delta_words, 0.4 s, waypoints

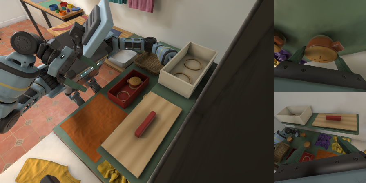R -174 367 368, 81 57 -13, -16 1 -99, 110. L 273 763 599, 3 87 -50, 100 0 5, 90. Base. Camera 817, 1 78 63, 100 -1 0

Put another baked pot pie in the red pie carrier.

R left 1 L left 49 up 22 away 47 tipaway 0 close 3 B500500500
